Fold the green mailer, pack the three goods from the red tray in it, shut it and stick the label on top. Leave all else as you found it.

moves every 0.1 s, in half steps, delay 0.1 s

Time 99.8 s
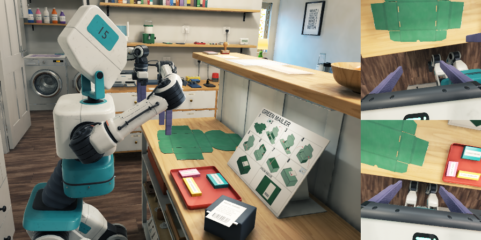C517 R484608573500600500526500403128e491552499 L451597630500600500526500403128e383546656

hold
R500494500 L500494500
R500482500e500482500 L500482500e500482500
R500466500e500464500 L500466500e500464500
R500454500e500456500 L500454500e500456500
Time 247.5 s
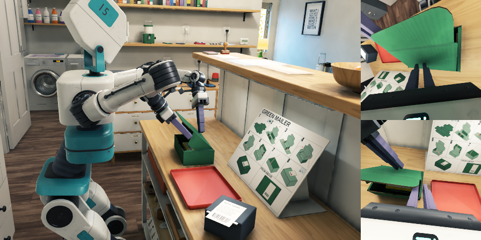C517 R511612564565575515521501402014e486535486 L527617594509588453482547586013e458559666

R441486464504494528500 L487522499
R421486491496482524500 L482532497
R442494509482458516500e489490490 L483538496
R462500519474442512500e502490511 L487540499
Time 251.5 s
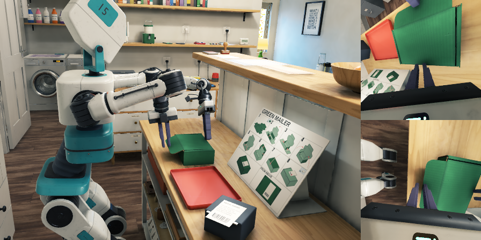C517 R486635587513599503597486520015e493546515 L535627596509588454482547586013e462565660

R502548499
R517530504
R535506506
R538484507
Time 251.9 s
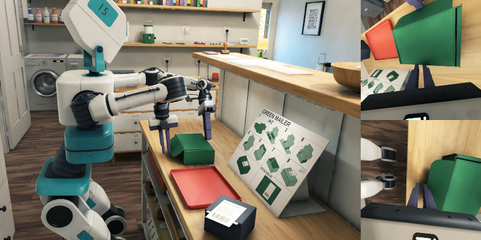C517 R487643587512599502597488520013e495551516 L536627596510588454482547586013e462565660

R536466508
R533454507
R530448507
R534444509e492472495
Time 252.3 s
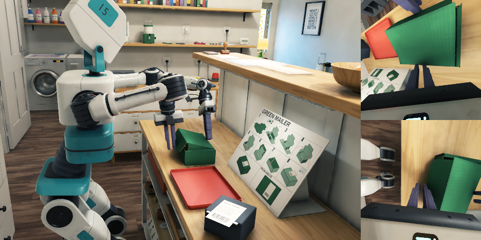C517 R492636588511599502597488520013e494550515 L536627597511588454482547586013e462565660

R534442509
R508450502
R475460495
R446460490
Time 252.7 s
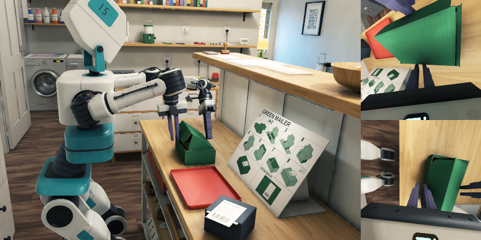C517 R495625589512599502597488520013e493545514 L536626597511588454482548586013e462565661

R432458486e484462494
R453474490
hold
R500498500
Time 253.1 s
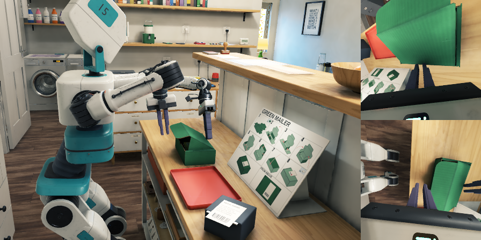C517 R484618586513599503597487520014e490538512 L536627597511588454482548586013e462565661

hold
hold
hold
R502502499 L496500498
L500484500
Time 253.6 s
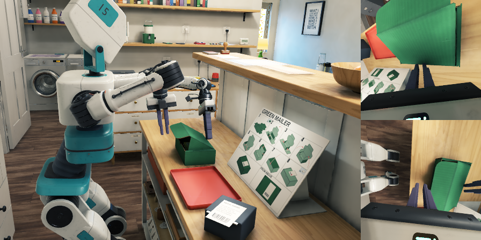C517 R484618587512599503597488520014e490538512 L536627597511588454482548586013e462565661

L503482501
hold
hold
hold
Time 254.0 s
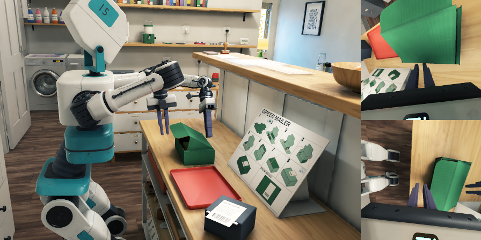C517 R484618586512599503597488520014e490538512 L536624597509588454482547586014e462564660

R494480502 L498512501
R495464503500502500500 L496524500500502500500
R523482509 L497526499
R548516512 L499524498
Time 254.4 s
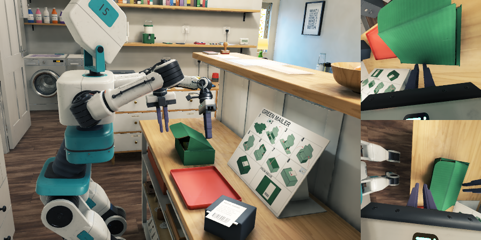C517 R483614587512599503597488519014e490537512 L536626597509588454483547586014e462565660

R527554504
R488578496e509526511 L500522500
R480580494
R489570498
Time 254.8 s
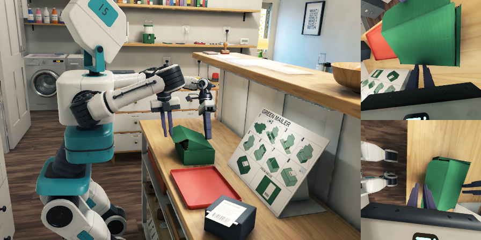C517 R487624588512599502597488519014e492542514 L536627597509588454483547586013e462565660

R497560499
R500550500
R501544502
R506540501
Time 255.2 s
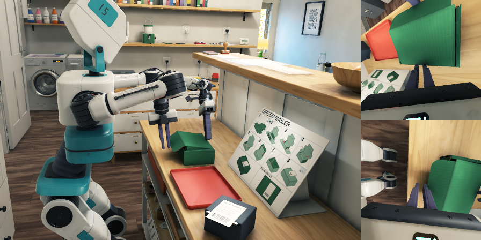C517 R485637587512599502597488519014e494548516 L535627597509588454483547586013e462566660

R519524504e502508503
R532504506
R535482506
R530468507
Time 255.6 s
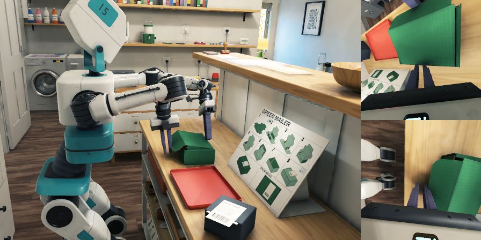C517 R489642588512599502597488519013e494551517 L536627597509588454483547586013e462565660

R527458504
R527452504
R532444506
R532444506 L496522498
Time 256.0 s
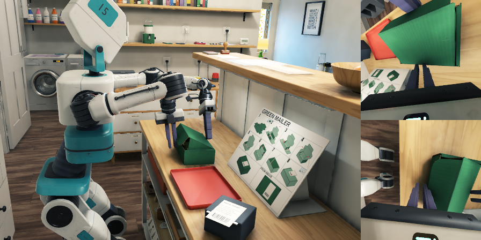C517 R494634589512599502597488519013e494548515 L536627597510588453483548586013e462565660

R506454501
R472462494e490470495
R442460487e486462493
R429460486e486464493
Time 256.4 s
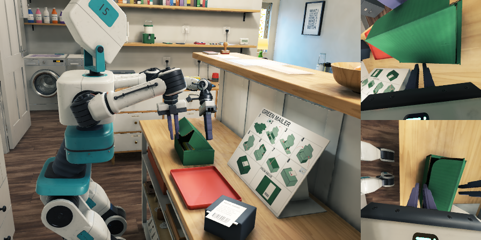C517 R494624589512599503597488519014e492543514 L537628597510588454483548586013e462566660

R453476490
hold
R500500500
hold
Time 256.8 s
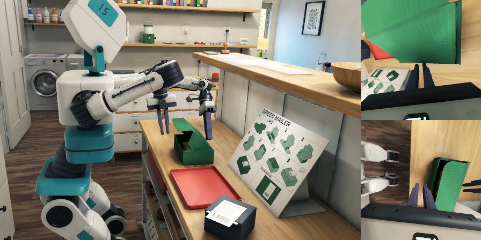C517 R484618587513599503597487519014e490538513 L536628597510588454483548586013e462566660

hold
hold
R497464499500500493530
R500430500503500486500
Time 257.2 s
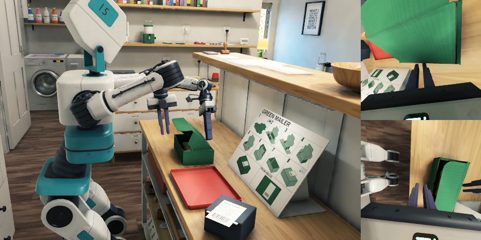C517 R484617587513599502597487519014e490538513 L536628597510588453483548586013e462566660

R525430505504498483500
R555450512503500482500
R576466518503500482500e489484502
R583478518504500483500e494492502
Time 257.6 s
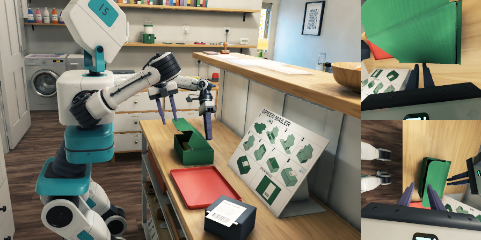C517 R492604589526596505595474519044e487531511 L536628597510588453483548586013e462566660

R574496515503500486500
R556518509502500489500
R530538507
R509546504501500497500
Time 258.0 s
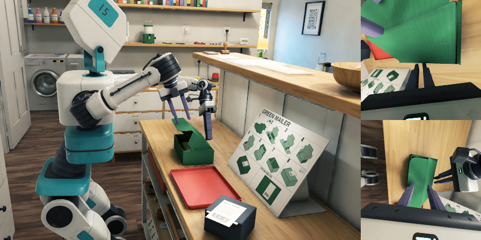C517 R506605591534594507592465518044e487532512 L536628597510588453483548586013e462566660

R507546503
R512540504
R519534504
R522532505
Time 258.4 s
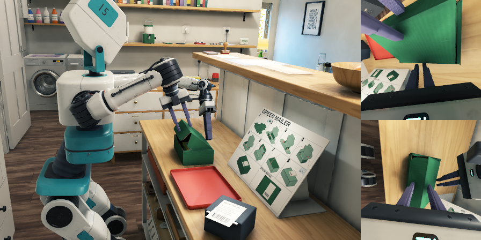C517 R507613592535594507592465518045e489536514 L536628597510588454483548586013e462566660

R514536503e505510504
R503540501
R496538500501500502500
R493534500498500508500
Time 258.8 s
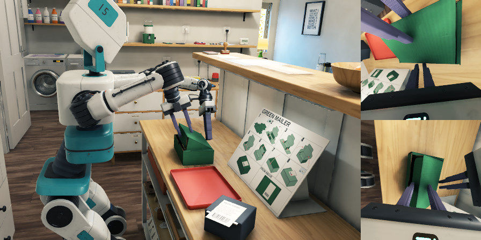C517 R508621592534594507592465519045e491539515 L536628597510588454483548586013e462566660

R492530498496500519497
R491528496493500530500
R492526498494500535500
R494524499494500535497
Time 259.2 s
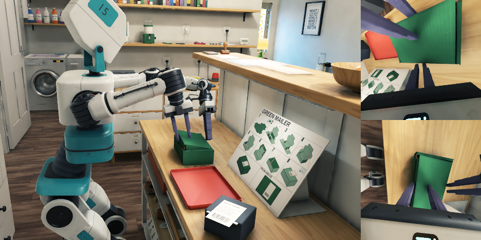C517 R506626592518598504596481519045e493545515 L536628597510588454483548586013e462566660

R497520499493500533500
R499516498492500531500
R499512498496500519500
hold
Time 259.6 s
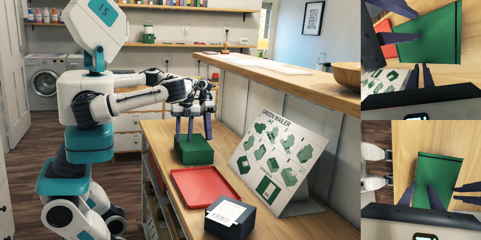C517 R505629592495600499598505520043e495553519 L536628597510588454483548586013e462566660

hold
R501446483500500500483e494464487 L492474505501500502523
R503398460499498498500e489438460 L487438513504500502500
R505402423501490487500e489440419 L484432520513500501500
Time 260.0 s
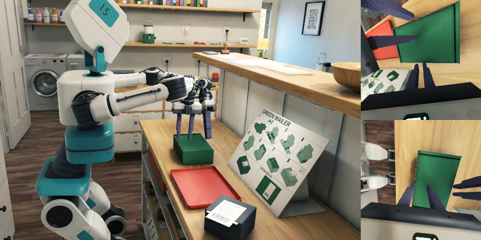C517 R506622589495600499598505520043e494551517 L535624598509588454483547587014e462565661

R511438386500484478500e486456381 L479460527522500505500
R515468367501482476500e479474359 L478478533529500508500
R515484364501482476500e468490354 L477482538531500508500
R514496363502482477500e457508354 L473480543533500507500
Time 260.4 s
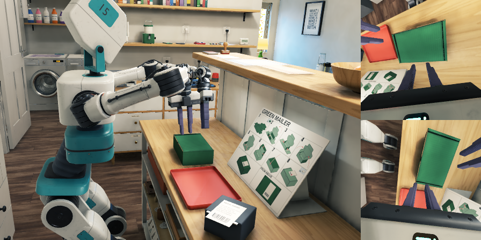C517 R508610564512599501594488531026e491541493 L531615604506595470481531593036e460555660

R513502361502484477500e443524356 L471480547533500507500
R513502361502484477500e427540352 L471478547533500507500
R514502363504484476500e406560353 L471478544530500507500
R514502363505484475500e383578361 L482486528519500504500
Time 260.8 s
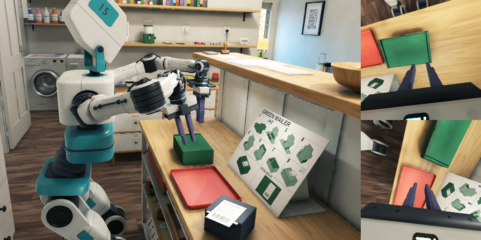C517 R511609534529595507586471542026e478546460 L525610614501600494480506598036e460547657

R513502364508484476500e360590381
R515500367508486476500
R514502370508486476500
R513502368511486476500
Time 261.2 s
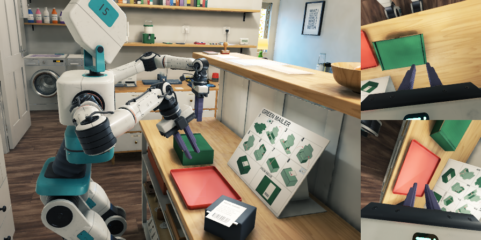C517 R514609505545587518573452549026e447565433 L523609617500600500480500598036e459544656

R512502367513486475500e347600491
R514502365514486474500e372588511
R515504367514486474500e402572522 Le499494498
R513508368517486475500e435558525
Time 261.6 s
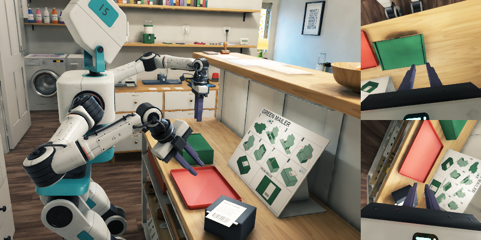C517 R517610475558574534556434549026e414587430 L523609617500600500480500598036e459544656

R514512370517486475500e468548520
R514518370518488476500e495540515
R512524374519488478500e519528507
R512530388518490479500e536516501
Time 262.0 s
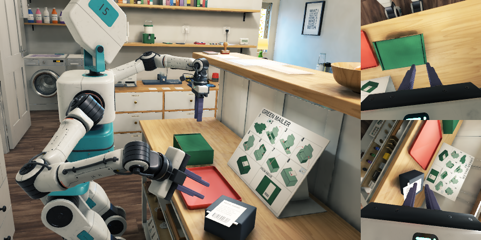C517 R519613446566556550538418542026e406598434 L523609617500600500480500598036e459544656

R511532403515492483500e547506496
R509530421513494487500e556502495
R504518455506496494500e539502499
R503504486e510498501
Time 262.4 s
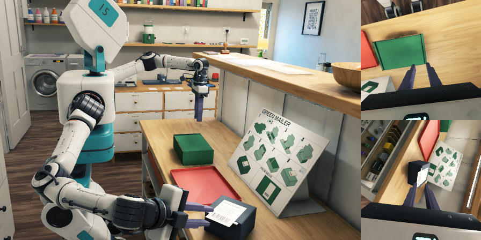C517 R521619427568541560525409534026e417600434 L523609617500600500480500598036e459544656

hold
hold
hold
hold
R501504502
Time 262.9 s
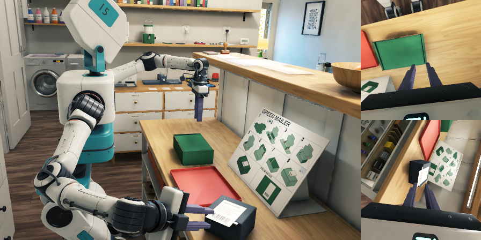C517 R521619426568542560525409534026e418600434 L523609617500600500480500598036e459544656

R509520511
R518534524e506528513
R523536533
R526528538
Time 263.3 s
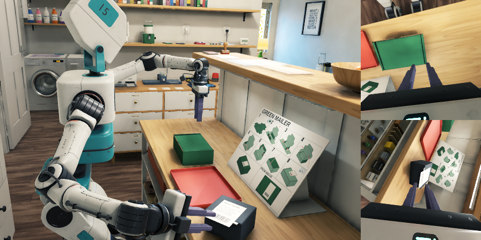C517 R523623429568542560525410534026e419603435 L523609617500600500480500598036e459544656

R528512539
R528494539
R518492524
R505498508
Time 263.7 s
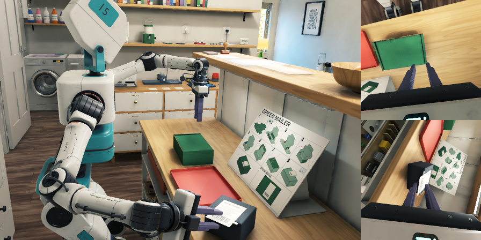C517 R529626438568542560525410535026e420606436 L523609617500600500480500598036e459544656

R500500500502500499500
hold
hold
R500500500500500500474
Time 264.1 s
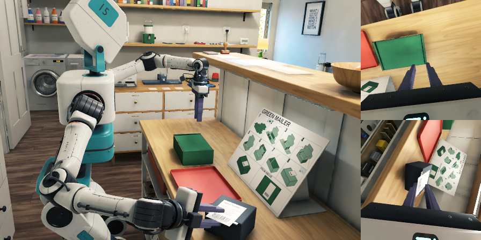C517 R530626439568541560525409534026e420606436 L523609617500600500480500598036e459544656

hold
hold
hold
hold
hold
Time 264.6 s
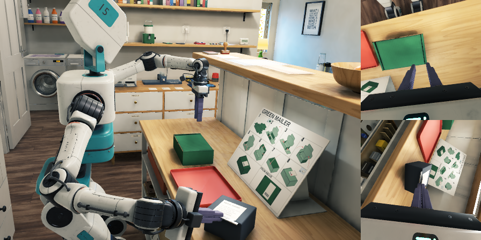C517 R530625439568541560524409534000e420606436 L523609617500600500480500598036e459544656

hold
R499496498
R499490498
R500480500
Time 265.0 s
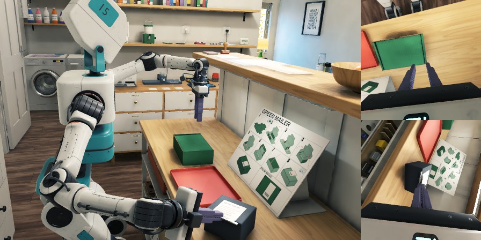C517 R530625439568541560525409534000e420606436 L523609617500600500480500598036e459544656

R499474498
R499464498
R500456500
R501448502
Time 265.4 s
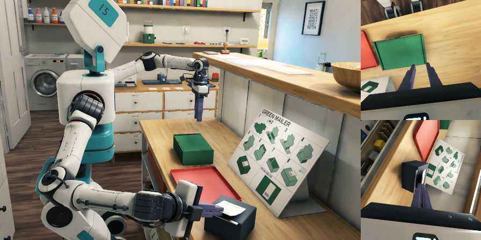C517 R530620438568541560525409534000e420604435 L523609617500600500480500598036e459544656

R500442504
R499428524
R499420546498502501500
R498446563494510506500e481500500
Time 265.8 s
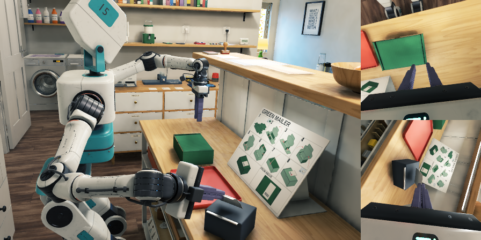C517 R530606441568541560525409534000e420600434 L523609617500600500480500598036e459544656

R497478573491520508500e470510505
R497492588489522509500e466504503
R496492602489522509500e477490498
R496492612492522510500e493480493
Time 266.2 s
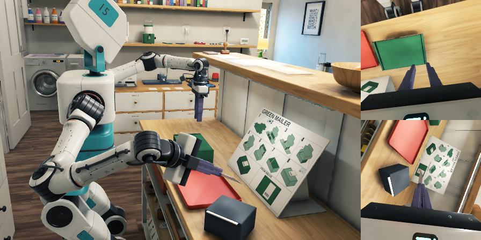C517 R530599457572549548535414536000e414600434 L523609617500600500480500598036e459544655

R494492613492520510500e515464486
R495494610492520510500e539450482
R496494609492520510500e565436482 L500500500
R497496611495522508500e588420489
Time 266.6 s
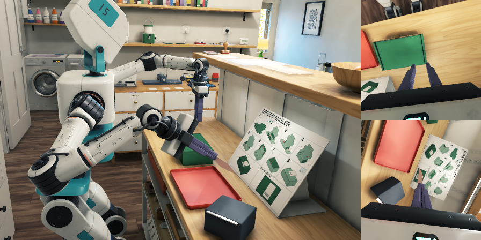C517 R529597481575558532547419536000e417592431 L523609617500600500480500598036e459544655

R497498611499524506500e606400499
R498498605499524506500
R499500603500524507500
R499500603502524506500
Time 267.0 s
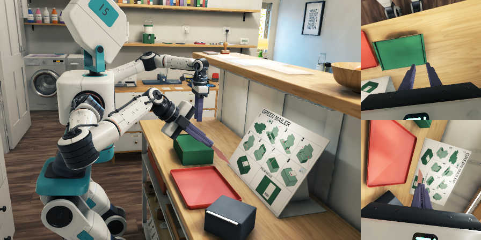C517 R528597505576563516557423530000e441570431 L523609617500600500480500598036e459544656

R496500602499522506500e632380603
R495500603499522506500e619388630
R493500604499524506500
R486502608499518503500
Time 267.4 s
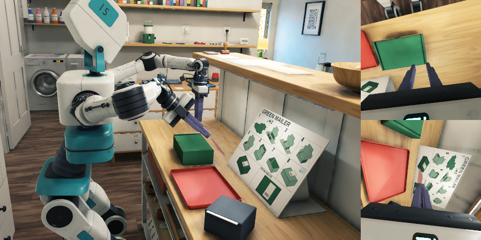C517 R528597528575566501565426520000e470544452 L523609617500600500480500598036e459544656

R479504613501508497500
R475506613503502493500e542470637
R471506614504500491500
R468506613502498489500
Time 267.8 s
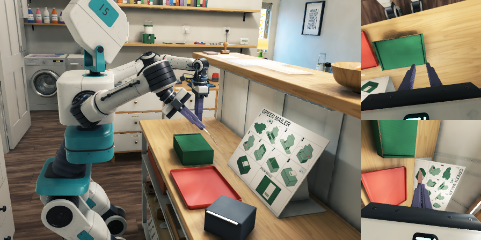C517 R524598552576565494565425514000e485533484 L523609617500600500480500598036e459544656

R465508612504498491500
R465508612504498491500
R465506612502498489500e485506628
R474506585502498492500e480504596
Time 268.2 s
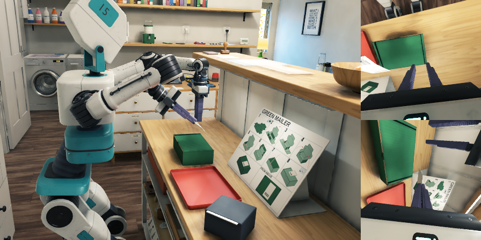C517 R517599577580559495559420512000e488533514 L523609617500600500480500598036e459544656

R487502539
hold
hold
hold
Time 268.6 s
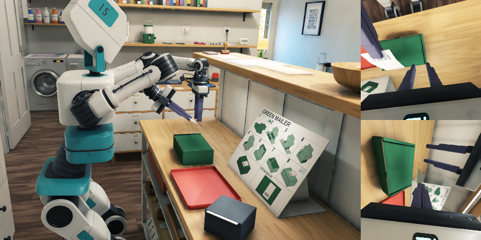C517 R513600588583556496556418512000e485534527 L523609617500600500480500598036e459544656

hold
R499536498
R496568498 L501502494
R491564496 L505506466
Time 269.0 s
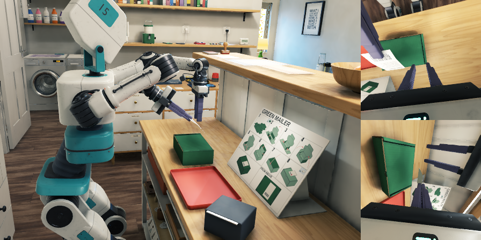C517 R513603588583556496556418512000e486535527 L523609617500600500480500598036e459544656

R485546495 L508510435
R482538495 L510512420
R485538498 L513514420
R487538499 L511526429
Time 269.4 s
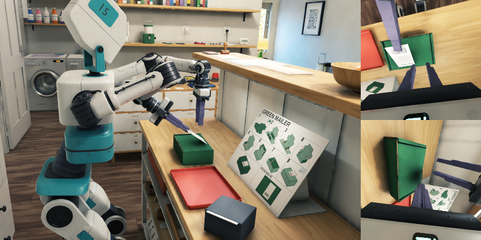C517 R510614587583556497556418512000e487542532 L525611605500600500480500598036e463545647

R489538498 L508542438
R489538498e497518521 L505560459
R492536498 L501570480
R494524499 L500562493
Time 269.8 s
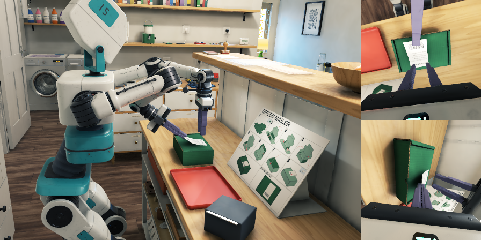C517 R508623587583556496556418512000e487546536 L526620592499600500480499598036e467550637

R497508499 L499546498
L500524500
hold
hold
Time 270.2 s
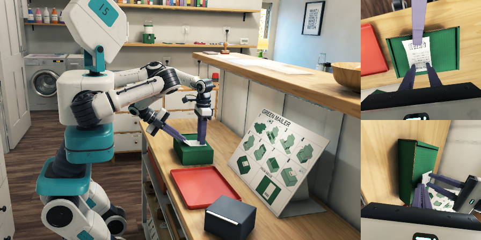C517 R507626587583556497556418512000e488548537 L526629591500600500480500598036e468554638

R500500500
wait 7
R500500500500500500514
hold
hold
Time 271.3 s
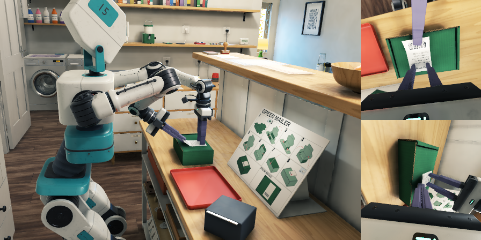C517 R507626587583556497556418512000e488548537 L526629591500600500480500598036e468554638

hold
hold
R494494499
R487490499499502503500
